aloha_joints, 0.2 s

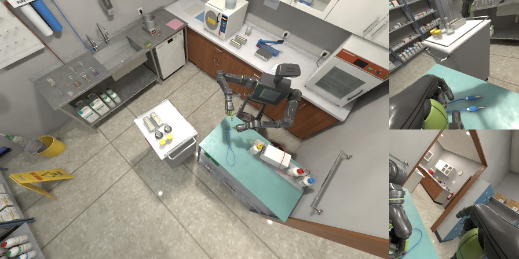R joints 111 85 -92 117 -94 36 -165, 504 -301 328, 51 24 -83, 75 35 56, 72, tips 15 -12 123, 15 106 123, 7 43 74, -10 40 66, -21 39 60. L joints 86 0 -84 66 95 -54 13, 489 -195 149, -27 -19 -94, -55 84 -1, 11, tips 18 -28 107, 18 -65 108, 6 -43 74, -10 -40 66, -21 -39 60. Torso joints 432. Base. Camera 1235 -370 1513, -38 -14 -91, -37 93 1
[1.500, -0.003, -1.461, 1.159, 1.656, -0.940, 0.219, 0.11, 0.018, -0.028, 0.107, 0.018, -0.065, 0.108, 0.006, -0.043, 0.074, -0.010, -0.040, 0.066, -0.021, -0.039, 0.060, 1.943, 1.481, -1.607, 2.044, -1.638, 0.627, -2.886, 0.75, 0.015, -0.012, 0.123, 0.015, 0.106, 0.123, 0.007, 0.043, 0.074, -0.010, 0.040, 0.066, -0.021, 0.039, 0.060, 0.432, 0.000, 0.000, 0.000]

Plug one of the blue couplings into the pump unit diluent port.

[1.499, -0.078, -1.469, 1.027, 1.756, -0.949, -0.031, 0.11, 0.018, -0.028, 0.107, 0.018, -0.066, 0.108, 0.007, -0.043, 0.073, -0.010, -0.040, 0.066, -0.021, -0.039, 0.059, 1.944, 1.480, -1.605, 2.043, -1.635, 0.629, -2.888, 0.74, 0.015, -0.012, 0.123, 0.015, 0.105, 0.123, 0.007, 0.043, 0.074, -0.010, 0.041, 0.065, -0.021, 0.039, 0.059, 0.431, 0.000, 0.000, 0.000]
